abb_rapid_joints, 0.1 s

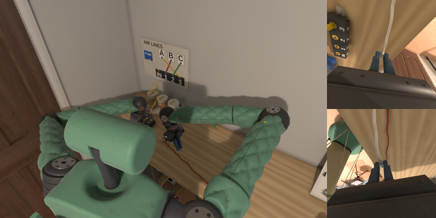R joints 94 22 -105 113 -83 96 22, 598 10 157, -14 -34 -93, 93 -37 0, 12. L joints 67 56 -76 111 -115 102 -43, 723 359 108, 2 29 -96, -100 8 0, 12. Torso joints 716. Base. Camera -198 -292 1094, 71 34 -61, 38 -92 -6
T_ROB_R: MoveAbsJ [94.3,21.5,-104.6,112.7,-83.4,96.2,22.4], vmax, fine, tool0;
T_ROB_R: g_MoveTo 12.2;
T_ROB_L: MoveAbsJ [67.5,56.3,-76.1,110.6,-114.9,101.9,-42.7], vmax, fine, tool0;
T_ROB_L: g_MoveTo 12.4;
Set_torso [715.8];
Set_base [0.0,0.0,0.0];

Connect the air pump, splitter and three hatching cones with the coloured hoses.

T_ROB_R: MoveAbsJ [94.5,20.6,-100.9,110.3,-84.4,90.8,24.3], vmax, fine, tool0;
T_ROB_R: g_MoveTo 0.3;
T_ROB_L: MoveAbsJ [66.6,57.6,-71.2,105.2,-107.4,97.4,-40.0], vmax, fine, tool0;
T_ROB_L: g_MoveTo 0.0;
Set_base [0.1,0.0,0.0];
